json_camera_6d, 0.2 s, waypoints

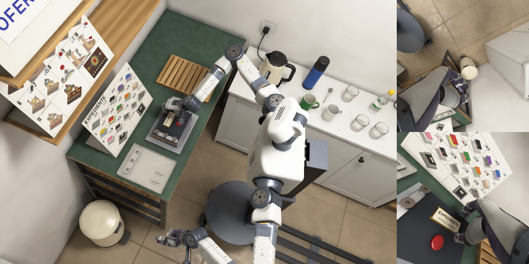R -145 -107 1837, -8 32 94, -92 -39 5, 44, tips 15 17 125, 24 76 125, 6 76 125, -10 40 66, -21 39 60. L -172 474 1481, -96 -7 28, -21 -48 -85, 10, tips 15 -34 124, 24 -59 125, 7 -60 125, -10 -40 66, -21 -39 59. Camera 1703, 10 -45 -89
{"right": {"position": [-0.145, -0.107, 1.837], "rotation": [-0.388, 0.863, -0.325, -0.918, -0.392, 0.054], "gripper": 0.044, "thumb": [0.015, 0.017, 0.125], "index": [0.024, 0.076, 0.125], "middle": [0.006, 0.076, 0.125], "ring": [-0.010, 0.040, 0.066], "little": [-0.021, 0.039, 0.060]}, "left": {"position": [-0.172, 0.474, 1.481], "rotation": [-0.196, 0.874, -0.444, -0.212, -0.480, -0.852], "gripper": 0.010, "thumb": [0.015, -0.034, 0.124], "index": [0.024, -0.059, 0.125], "middle": [0.007, -0.060, 0.125], "ring": [-0.010, -0.040, 0.066], "little": [-0.021, -0.039, 0.059]}}

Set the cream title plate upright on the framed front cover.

{"right": {"position": [-0.117, -0.119, 1.857], "rotation": [-0.392, 0.818, -0.420, -0.915, -0.394, 0.088], "gripper": 0.045, "thumb": [0.015, 0.017, 0.125], "index": [0.024, 0.076, 0.125], "middle": [0.006, 0.076, 0.126], "ring": [-0.010, 0.040, 0.066], "little": [-0.021, 0.039, 0.060]}, "left": {"position": [-0.172, 0.473, 1.480], "rotation": [-0.195, 0.874, -0.444, -0.211, -0.480, -0.851], "gripper": 0.010, "thumb": [0.015, -0.034, 0.124], "index": [0.024, -0.059, 0.125], "middle": [0.006, -0.060, 0.125], "ring": [-0.010, -0.040, 0.064], "little": [-0.021, -0.039, 0.059]}}
